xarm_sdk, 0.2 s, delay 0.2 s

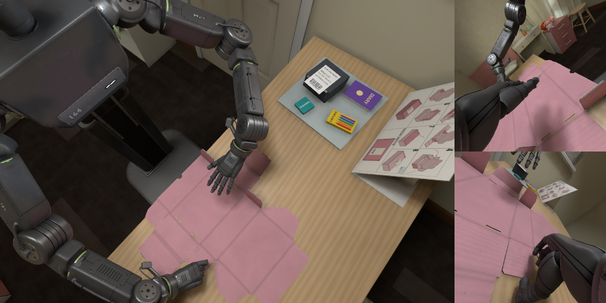R 574 -170 798, 3 9 -100, 39 92 9, 29, tips 13 11 91, 13 68 91, 5 37 62, -8 34 55, -18 33 50. L 458 119 894, 0 -6 -100, -1 100 -6, 28, tips 58 -73 73, 27 -110 92, 5 -118 97, -18 -111 92, -39 -93 80. Base. Camera 656 -3 1669, -30 21 -93, 73 67 -8
right.set_servo_cartesian([574.1, -170.0, 798.0, 174.8, -0.3, 157.1])
right.set_gripper_position(306)
right.move_thumb(13.2, 10.8, 90.8)
right.move_index(12.8, 68.2, 91.4)
right.move_middle(5.3, 36.6, 62.2)
right.move_ring(-8.0, 33.6, 55.1)
right.move_little(-17.8, 32.6, 50.0)
left.set_servo_cartesian([457.6, 119.4, 893.6, -176.6, 0.0, -179.2])
left.set_gripper_position(295)
left.move_thumb(58.0, -73.4, 73.1)
left.move_index(26.8, -110.1, 91.7)
left.move_middle(4.6, -117.7, 97.2)
left.move_ring(-17.8, -111.0, 92.2)
left.move_little(-38.9, -93.1, 80.2)
base.move(0.0, 0.0, 0.0)

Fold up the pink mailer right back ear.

right.set_servo_cartesian([574.0, -170.1, 797.9, 174.8, -0.3, 157.1])
right.set_gripper_position(304)
right.move_thumb(13.3, 11.0, 90.9)
right.move_index(12.6, 67.8, 92.1)
right.move_middle(5.3, 36.7, 62.4)
right.move_ring(-8.1, 33.7, 55.2)
right.move_little(-17.4, 32.8, 50.1)
left.set_servo_cartesian([457.6, 92.4, 872.6, -177.4, 0.1, -179.2])
left.set_gripper_position(175)
left.move_thumb(57.5, -73.7, 73.0)
left.move_index(25.4, -96.7, 98.9)
left.move_middle(4.6, -106.9, 102.8)
left.move_ring(-16.3, -95.7, 100.3)
left.move_little(-35.9, -82.5, 86.5)
base.move(0.0, -0.2, 0.0)
